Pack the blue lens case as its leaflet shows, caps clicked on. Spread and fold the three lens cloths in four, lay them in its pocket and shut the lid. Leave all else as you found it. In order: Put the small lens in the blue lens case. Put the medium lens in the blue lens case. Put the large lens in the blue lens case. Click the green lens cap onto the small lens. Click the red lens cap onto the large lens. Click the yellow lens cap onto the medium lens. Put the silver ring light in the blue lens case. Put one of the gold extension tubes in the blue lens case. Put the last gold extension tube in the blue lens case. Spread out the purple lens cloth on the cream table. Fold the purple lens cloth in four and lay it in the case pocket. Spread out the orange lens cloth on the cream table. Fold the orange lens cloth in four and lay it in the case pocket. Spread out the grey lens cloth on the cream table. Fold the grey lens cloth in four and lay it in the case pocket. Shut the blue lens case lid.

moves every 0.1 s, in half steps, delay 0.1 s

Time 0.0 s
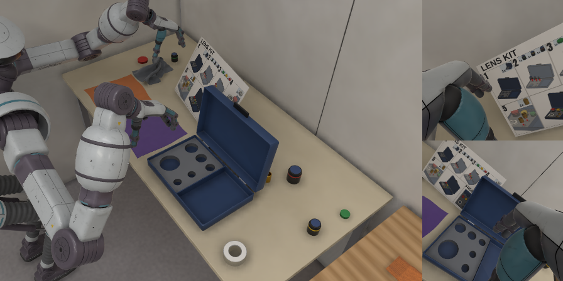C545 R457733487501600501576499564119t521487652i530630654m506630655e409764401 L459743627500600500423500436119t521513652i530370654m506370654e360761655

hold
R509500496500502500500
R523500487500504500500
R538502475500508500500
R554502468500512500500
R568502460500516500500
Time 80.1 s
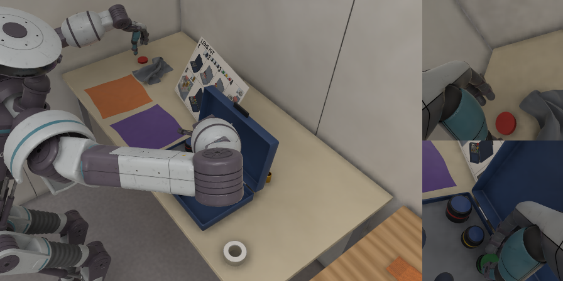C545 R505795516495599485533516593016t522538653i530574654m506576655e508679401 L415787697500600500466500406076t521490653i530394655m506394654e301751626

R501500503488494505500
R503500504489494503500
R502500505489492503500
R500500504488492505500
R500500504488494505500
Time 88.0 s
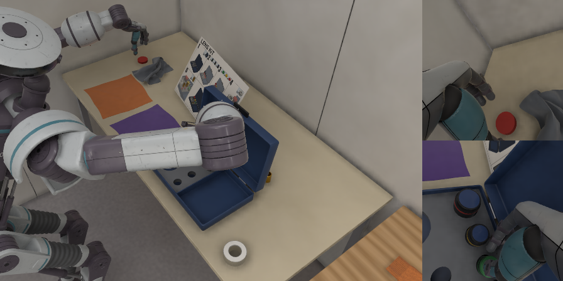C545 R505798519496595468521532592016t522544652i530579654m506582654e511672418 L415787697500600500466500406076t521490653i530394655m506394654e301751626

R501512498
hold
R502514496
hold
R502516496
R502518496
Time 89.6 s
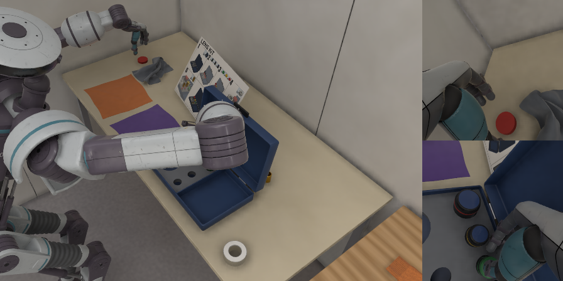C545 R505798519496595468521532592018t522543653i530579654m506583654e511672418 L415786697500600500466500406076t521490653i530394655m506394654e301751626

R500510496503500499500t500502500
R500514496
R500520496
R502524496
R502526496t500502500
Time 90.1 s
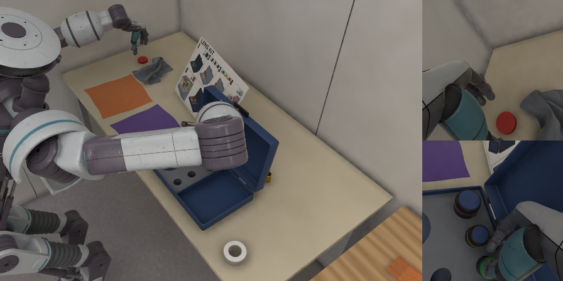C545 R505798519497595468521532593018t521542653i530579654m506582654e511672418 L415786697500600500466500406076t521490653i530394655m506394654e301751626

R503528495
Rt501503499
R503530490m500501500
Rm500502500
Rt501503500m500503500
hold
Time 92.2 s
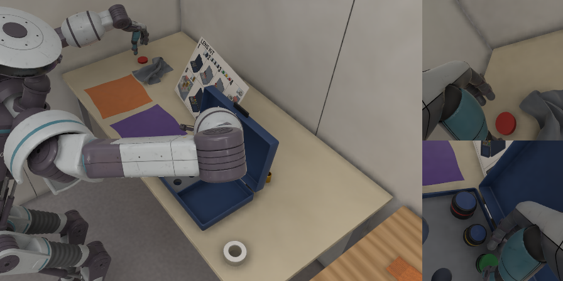C545 R505796517497597477527523593035t521532653i530585654m506589654e509673410 L415786697500600500466500406076t521490653i530394655m506394654e301751626

R498498492515508497500t500493500m500505500
R499500490514508496500m500501500
R499500490514510496500m500498500
R499498490515510497500
R498498492514508499500
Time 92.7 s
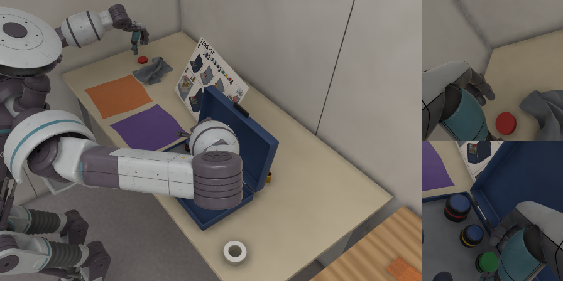C545 R505796515498600490536510593050t521523653i530593654m506594654e508681397 L415787697500600500466500406076t521490653i530394655m506394654e301751626

R499498493513508498500
R499500493511508497500
R498500495508506498500
R499500497505504498500
hold
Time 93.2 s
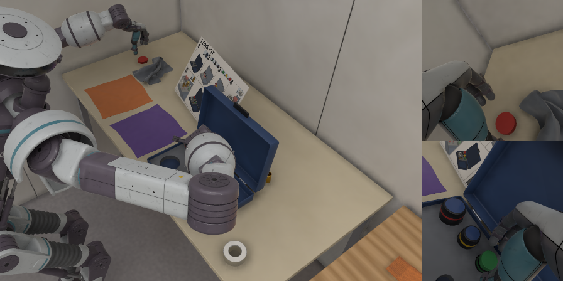C545 R505795514500600500542500591050t521523653i530593654m506593654e505689387 L415786697500600500466500406076t521490653i530394655m506394654e301751626

hold
Rt500501500
R500504500t500504500i500496500m500496500
R499508502t501503500i500499500m500499500
R498512504t500501500m500499500
R498512504i500501500
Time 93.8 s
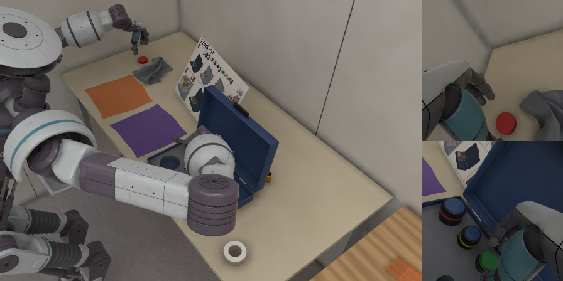C545 R505796514500600501542499591045t521525653i530591654m506591654e505690387 L415787697500600500466500406076t521490653i530394655m506394654e301751626

R499512502t500505500i500496500m500498500
R499510502t500501500i500497500
R499512502t500504500
R500512500t500499500
R502508501
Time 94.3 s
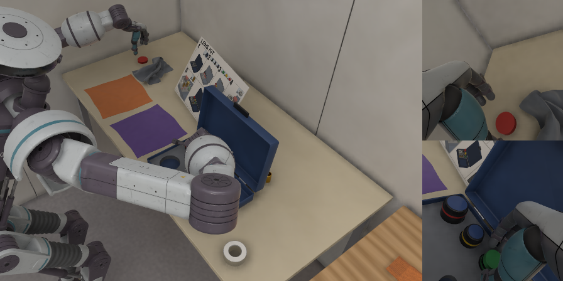C545 R504799514500600501542499591041t521528653i530589654m506590654e506691388 L415787697500600500466500406076t521490653i530394655m506394654e301751626

R502502501
R500500500
hold
hold
Rt500503500i500497500m500496500
Rt500504500i500496500
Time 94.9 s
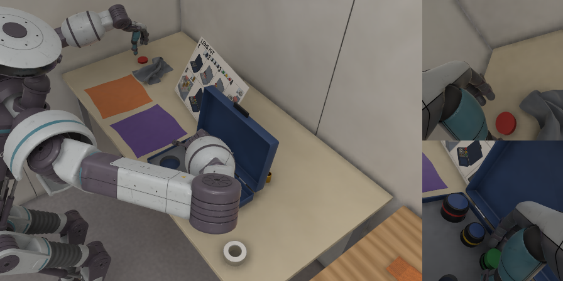C545 R504800514500600501542499591042t521527653i530589654m506590654e507692389 L415787697500600500466500406076t521490653i530394655m506394654e301751626

Rt500504500i500496500m500496500
Rt500504500i500496500m500496500
Rt500503500i500496500m500496500
Rt500503500i500496500m500495500
Rt500499500i500496500m500501500
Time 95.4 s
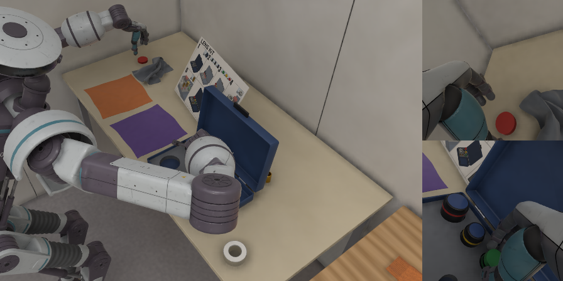C545 R504800515500600501542499591030t521532653i530583654m506584654e507692389 L415787697500600500466500406076t521490653i530394655m506394654e301751626

Rt500502500i500499500m500500499
Rt500506499i500498499m500499499
Rm500497499
Rt500504499m500498500
hold
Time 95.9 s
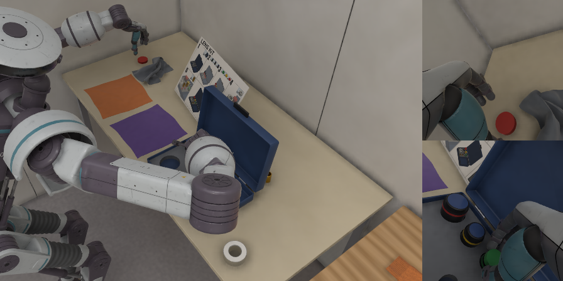C545 R504800514500600501542499591029t521534653i530582654m506584654e507692389 L415787697500600500466500406076t521490653i530394655m506394654e301751626

hold
R500498500t500505499i500497499m500497499
R500496500
R500494500
R500494500
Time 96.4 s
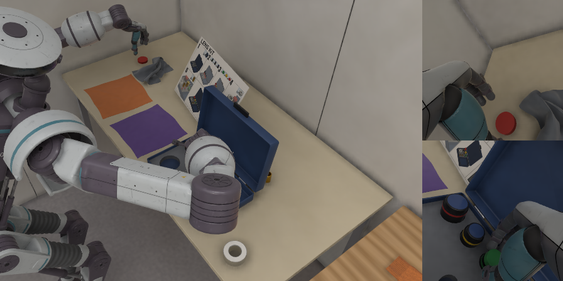C545 R504799515500600501542499591028t521534653i530582654m506583654e506691389 L415787697500600500466500406076t521490653i530394655m506394654e301751626

R500494500
R500496500
R500498500
hold
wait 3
R500496500t501509498i500495499m500496499
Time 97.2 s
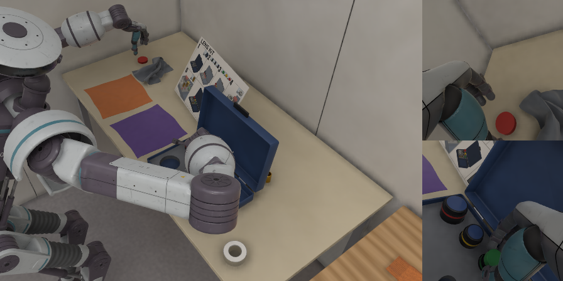C545 R504798515500600501542499591028t521534653i530582654m506583654e506691388 L415787697500600500466500406076t521490653i530394655m506394654e301751626

R500492500t502515496i500491498m500494498
R500490500t502517496i500490498
R500490500499500502500m501494498
R500490500i499490497m501493498
R500490500
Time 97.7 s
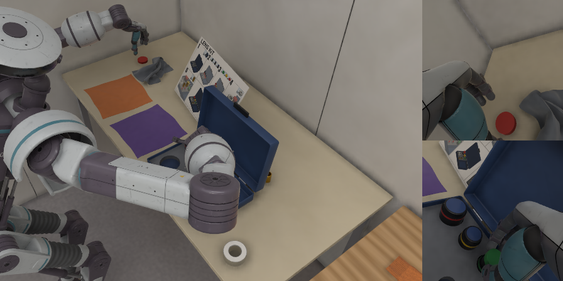C545 R505796515500600501542500591026t522535653i530581654m506583654e506690388 L415787697500600500466500406076t521490653i530394655m506394654e301751626

hold
hold
R500500500
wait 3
R500500500501500498500
R500502500
R498504499499500497500
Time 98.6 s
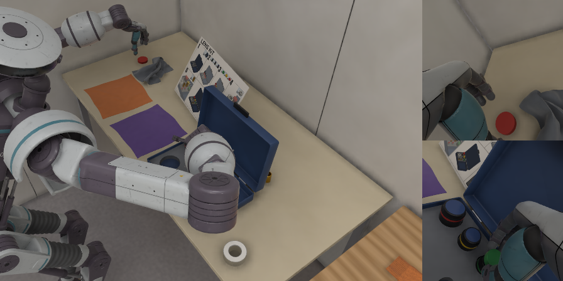C545 R504795515500600501542499591026t522535653i530581654m506582654e506689387 L415787697500600500466500406076t521490653i530394655m506394654e301751626

R500504500499500497500
R499502502502500496500
hold
R498502499501500498500
R500502500
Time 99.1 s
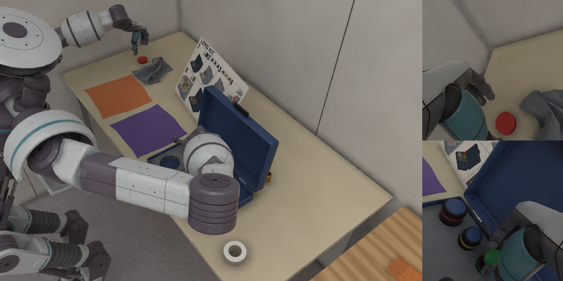C545 R504796515502600501542498591026t522535653i530581654m506582654e506690387 L415787697500600500466500406076t521490653i530394655m506394654e301751626

R500502500501500498500
R502502501502500496500
R500502500
R500502500501500498500
R500502500499500497500
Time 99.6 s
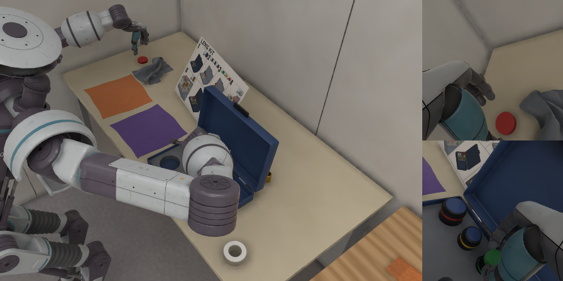C545 R504796515504600502542496591026t522535653i530581654m506582654e506691387 L415787697500600500466500406076t521490653i530394655m506394654e301751626

R500504500499500497500
R500504500501500498500
R498504499501500498500
R500504500
R500504500
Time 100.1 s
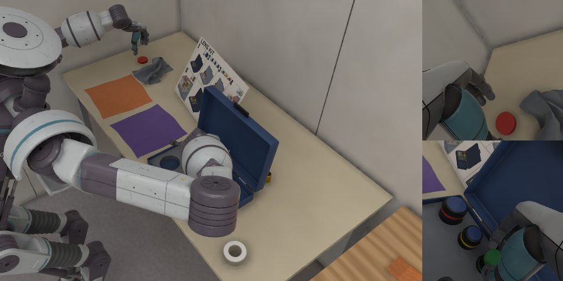C545 R504797515506600502542495591026t522535653i530581654m506582654e506692387 L415787697500600500466500406076t521490653i530394655m506394654e301751626

R500506500
R500508500
R500508500
R500506500
R500506500
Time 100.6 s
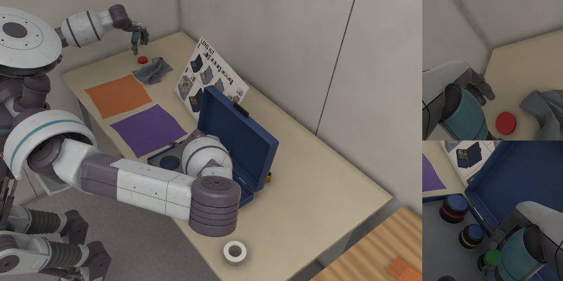C545 R504799515506600502542495591026t522535653i530581654m506582654e506693388 L415787697500600500466500406076t521490653i530394655m506394654e301751626

R500506500
R500506500
R499506502
R499508502
R500508500t501518495
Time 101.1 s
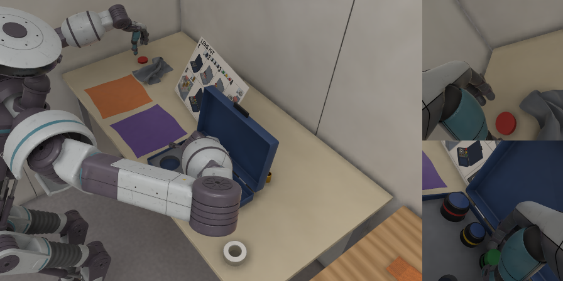C545 R504800515507600502542495591026t522535653i530580654m506582654e507694388 L415787697500600500466500406076t521490653i530394655m506394654e301751626

R500510500t501520494i500488497m500492497
R500514500t502523493i500487496m500491497
R501514498t502524493i500486496
R501516498m501491497
R500518500
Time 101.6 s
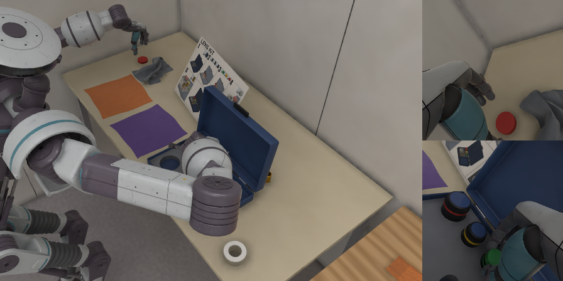C545 R504801515507600503542495591025t521535653i530580654m505582654e507694389 L415787697500600500466500406076t521490653i530394655m506394654e301751626

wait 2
Rt502521494i499488497m501493498
R503514499t502518495i499491497m501494498
R503512499t502515496i499492498m501495499
R501508498t502513497i500494498
R501506498t501512497i500495499m500496499
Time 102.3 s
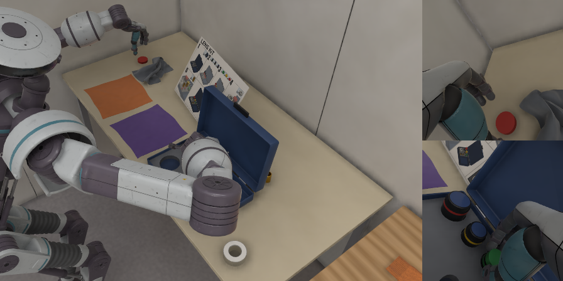C545 R504801515507600503542495591026t521534653i530579653m506582654e507694389 L415787697500600500466500406076t521490653i530394655m506394654e301751626

R501504498t501511497m500496499
R500500500t501510498i499495499
R500498500
R500496500t500508498i500496499m500497499
R500496500t500505499i500498500m500498500
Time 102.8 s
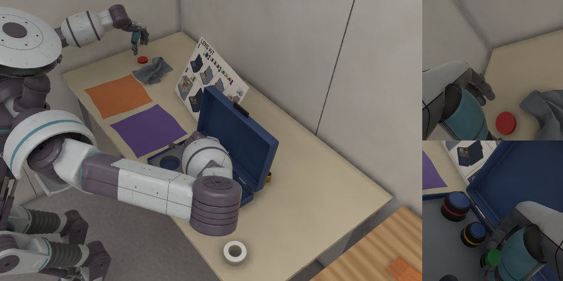C545 R504801515507600502542495591027t522534653i530580654m505583654e507694389 L415787697500600500466500406076t521490653i530394655m506394654e301751626

R500496500
R500496500
Ri500497499m501497499
hold
hold
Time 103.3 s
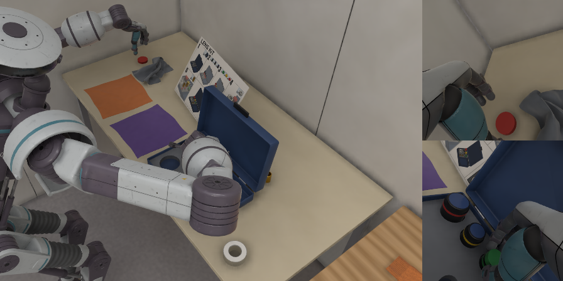C545 R504800515506600502542495591028t522534653i530581654m505583655e507693388 L415787697500600500466500406076t521490653i530394655m506394654e301751626

hold
R500502500t500503500i500499500m500498500
R500504500t500501500i500500501m499500500
R500504500t500499500i500501500m500501500
hold
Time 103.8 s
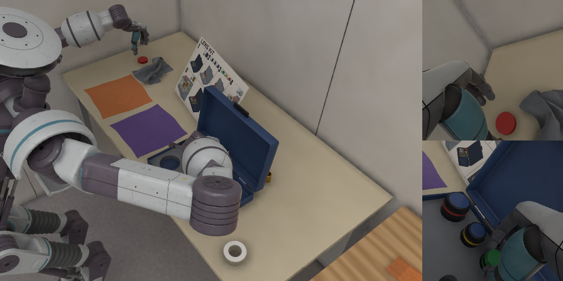C545 R504801515506600502542495591029t521533653i530582655m505584655e507693389 L415787697500600500466500406076t521490653i530394655m506394654e301751626

Rt500499500i500501500m501501500
Rt500499500i500502500m500502500
Rt500496500i500504500m500504500
hold
Ri500503500
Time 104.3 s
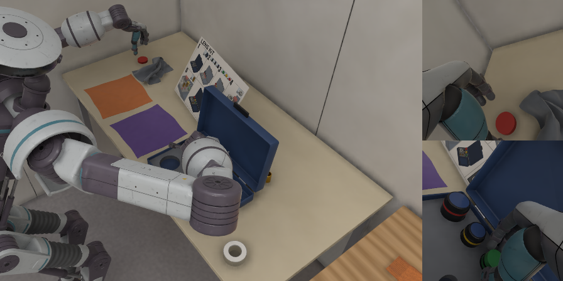C545 R504801515506600502542495591036t521530653i530585654m506587655e507693389 L415787697500600500466500406076t521490653i530394655m506394654e301751626

Ri500502500
R500498500 Lt500499500i500501500m500502500
R500486500i499501500 L499504502t500500499i500499500m500501500
R501468498 L501506503t500495500i500503500m500501500
R501450494 L500510504t500499500i500501500m500501500
R503442486i500501500e479486463 L502512505t500497500i500504500m500503500
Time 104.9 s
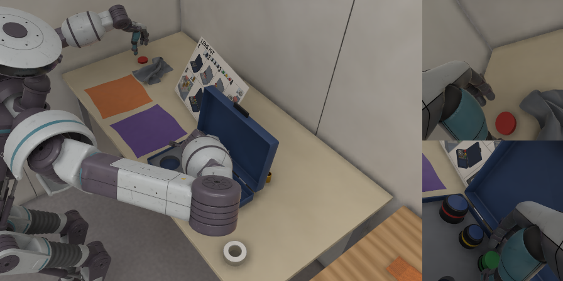C545 R504799515506600502542495591039t521528653i530587654m506588655e506692387 L415787697500600500466500406075t522490653i530394655m506395654e301751626

R509450462498498504500 L501514507t500494500
R517462436497496505500 L501514507503500499500t500499500i500501500m500501500
R519470419499496506500 L502514505t500498500i500502500m500501500
R520474413499494506500 L502514505t500502500i500501500
R520478413498494508500 L502514508
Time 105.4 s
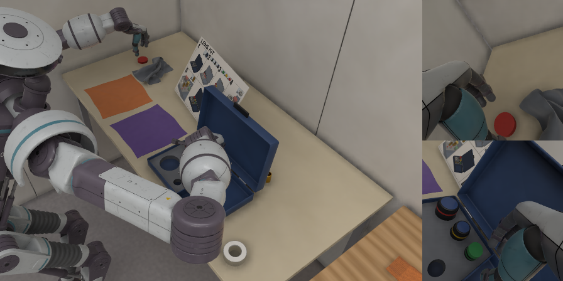C545 R508785502504600502541497591040t521528653i530588654m506588655e495694368 L415791699500600501466501406067t522485653i530397655m506397654e301753626

R520482413496496507500 L502516508
R520488413e417622423 L502518508
R519494410e412620436 L502516508
R519498408 L502516508503500499500
R519500408499502502500 L501518507
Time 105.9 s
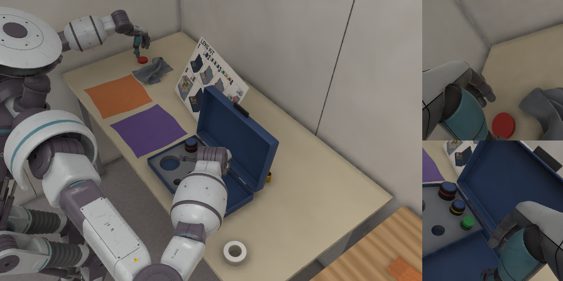C545 R513781478501600501538499593040t521528653i530588654m506588655e472724344 L416795702501600501466501406068t522486653i530398655m506398654e302754625

R520500409 L500516509
R520502409497502501500 L501518507
R520502409 L502518505
R520500409497502501500 L500518504
R519498408 L500516504
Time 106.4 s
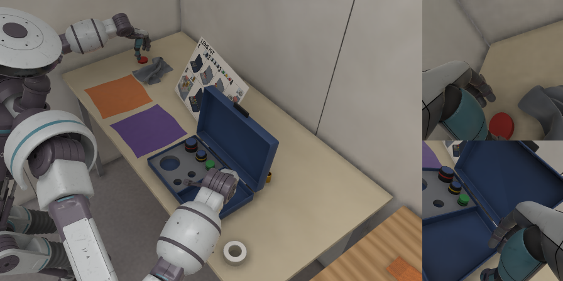C545 R518780454500600502539499592040t521528653i530588654m506588655e449747335 L416800703501600502466502406068t522486653i530398655m506398655e303756625

R520500406497504501500e441526486 L500516504
R520502406e448518487 L501518503
R520500409 L502518501503500499500
R519500419497502501500 L500518500
R516500433 L500512500500500500500
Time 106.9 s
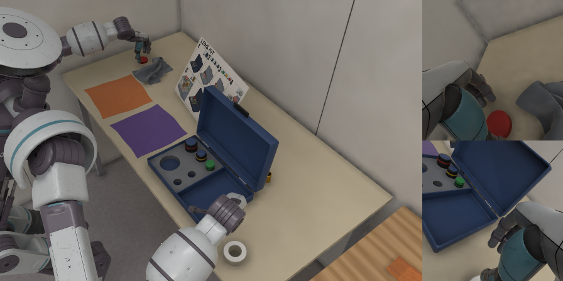C545 R523780429500600501541499591040t521528653i530588654m506588655e434756332 L416805704501600503466503406068t522486653i530398655m506398654e304758624

R512500449 L500510500
R509500464 L502508501
R504500480 L500504500
hold
hold
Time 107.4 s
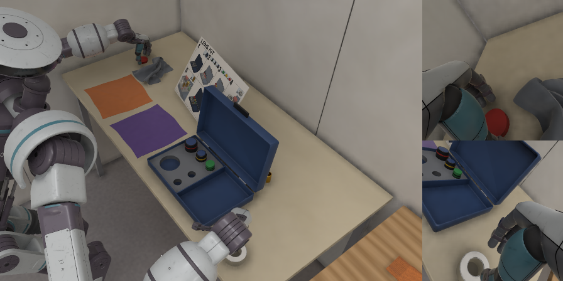C545 R525780417500600501542499591040t521528653i530588654m506588655e429758332 L417807704501600503466503406068t522486653i530398655m506398655e304759624

hold
hold
L500504500
L500506500
L500506500
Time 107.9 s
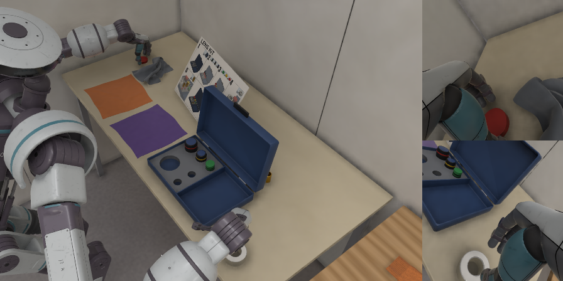C545 R525780417500600500542500591040t521528653i530588654m506588655e429758331 L416807704501600503466503406068t522486653i530398655m506398655e304759624

L500506500
L500506500
L500506500
L500500500
hold
hold
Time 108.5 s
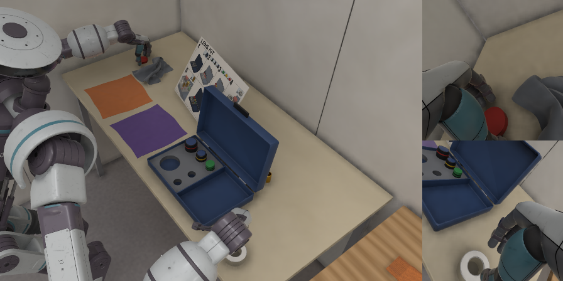C545 R525780417500600500542500591040t521528653i530588654m506588655e429758331 L416808704501600502466503406068t522486653i530398655m506398655e304760624

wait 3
Lt500498500i500502500m500502500
Lt500495500i500505500m500505500
Lm500505500
Lt500495500i500505500m500505500
Lt500496500i500505500m500505500
Lt500496500i500505500m500505500
Lt499496500i500506500m500505500
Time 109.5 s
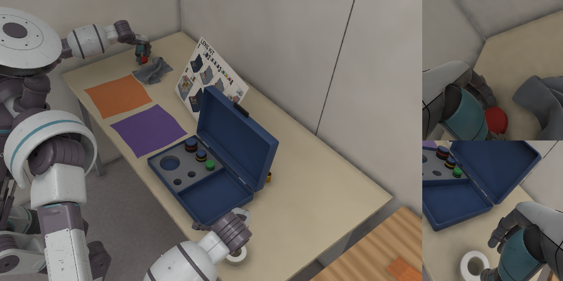C545 R525780417500600500542500591040t521528653i530588654m506588655e429758331 L416808704501600503466503406057t522481653i530404655m506404655e304760624

Lt499496500i500506500m500505500
Lt500496500i500506500m500505500
L500504500t500499500i500501500m500501500
L500506500t500495499i500502499
L500508500t501492499i500504499m500501499
hold
Lt501492499i500505499m500503499
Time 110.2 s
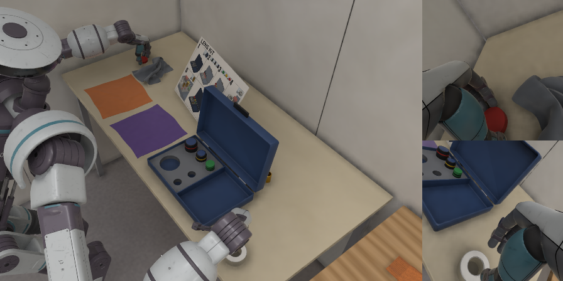C545 R525780417500600500542500591040t521528653i530588654m506588655e429758331 L416808704501600502466503406047t521478653i530411655m506409655e304760624

hold
hold
L499508502
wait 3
L500502500
hold
L501498503
L499494502
L500488500
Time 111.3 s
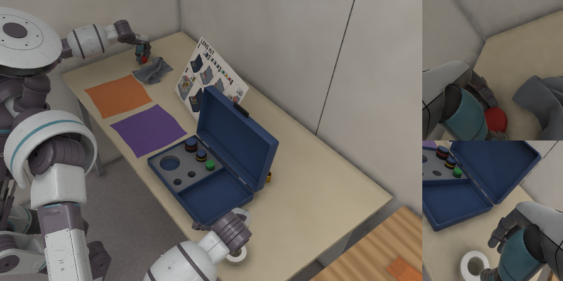C545 R525780417500600500542500591040t521528653i530588654m506588655e429758331 L416808704501600502466503406047t521478653i530412654m506410654e304760624

L500486500
L500484500
L500486500
L500488500
L501492498
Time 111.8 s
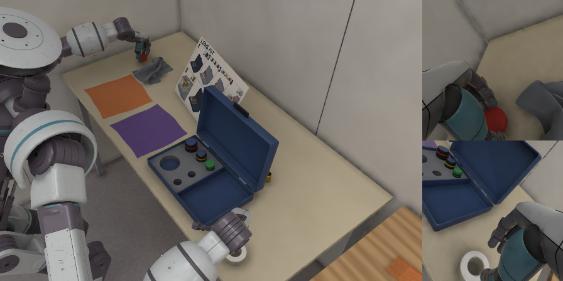C545 R525780417500600500542500591040t521528653i530588654m506588655e429758331 L416804704501600503466503406047t521478653i530412654m506410654e304759624

L501492498
L500494500
hold
hold
hold
L503484499
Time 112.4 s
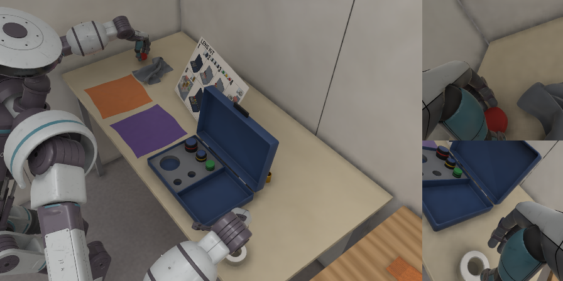C545 R525780417500600500542500591040t521528653i530588654m506588655e429758331 L416803704501600503466503406047t521478653i530412654m506410654e304758624

L504464497
L503444495
L505436487
L513438468500504500500
L519450449500508500500e493484505
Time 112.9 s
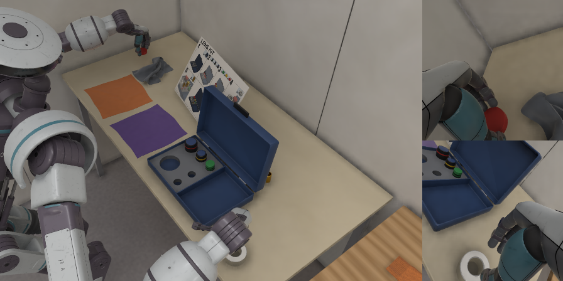C545 R525780417500600500542500591040t521528653i530588654m506588655e429758331 L417794703501600503466503406047t521478653i530412654m506410654e304755626

L526468428500512500500e490490501
L529484413499514502500e492498498
L533492406499516502500e495504497
L533490406500516500500e496504498
L533490406497514501500
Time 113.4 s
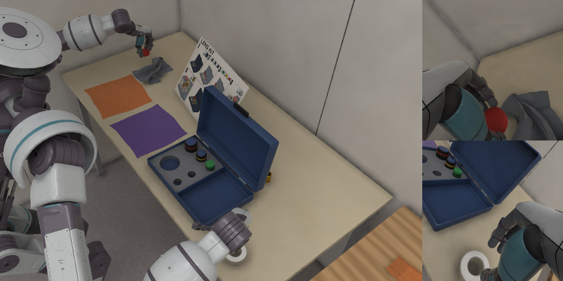C545 R525780417500600500542500591040t521528653i530588654m506588655e429758331 L424784683501600504456504410047t521478653i530412654m506410654e302753626

L533488406497514501500
L533490406497516501500
L532490408498516499500
L530490407498514499500
L531492405497514501500e522510501
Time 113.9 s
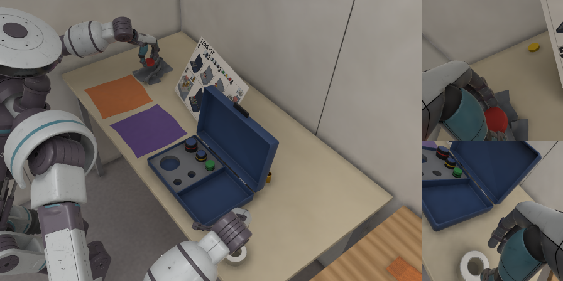C545 R525780417500600500542500591040t521528653i530588654m506588655e429758331 L432781658502600503444504417047t521478653i530412654m506410654e304756625

L529496404499514502500
L527496405499514502500
L527498405497516501500
L525500404497516501500
L525502404500514500500e536518497
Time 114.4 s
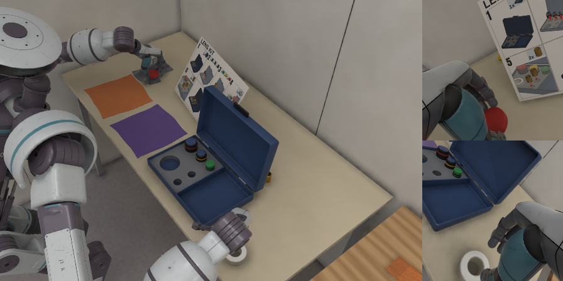C545 R525780417500600500542500591040t521528653i530588654m506588655e429758331 L440780632502600503433503426047t521478653i530412654m506410654e311761625

L525502404500514500500e539518496
L526500403497514501500e544522494
L525502404497514501500
L527502405500516500500
L525500404500516500500
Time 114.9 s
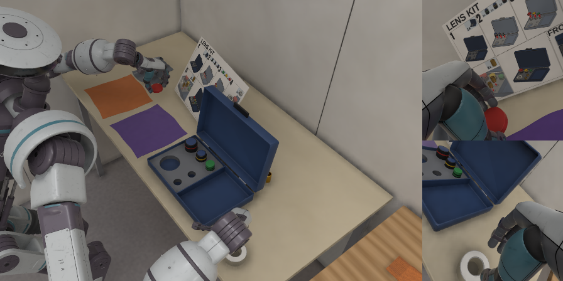C545 R525780417500600500542500591040t521528653i530588654m506588655e429758331 L447780606502600503424503435047t521478653i530412654m506410654e322767623

L525500404497514501500
L526500403497514501500e564520487
L525500404500514500500
L525500404500514500500
L530504407499514502500
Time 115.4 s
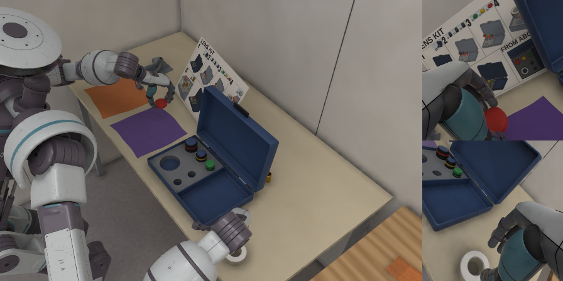C545 R525780417500600500542500591040t521528653i530588654m506588655e429758331 L453780580503600502416504446047t521478653i530412654m506410654e338773619

L536504410499514502500e578520474
L547506414497512501500e582516472
L554508418498510499500e583516465
L559510421500508500500e584516459
L560512423500508500500e582514458
